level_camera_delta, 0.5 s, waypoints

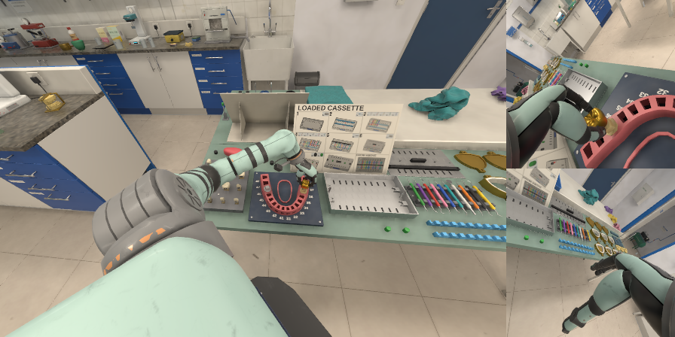R 462 389 -2, 0 100 0, 78 0 62, 81, tips 13 -10 103, 18 89 104, 3 90 105. L 171 564 428, 0 100 0, -93 0 36, 13, tips 13 -22 104, 13 -58 105, 5 -37 54. Base. Head 52 45. Camera 1429, -4 74 68, 100 5 0

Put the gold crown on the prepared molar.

L499523501500500500487t501487497i502513497m500500500 B500500500 E500500
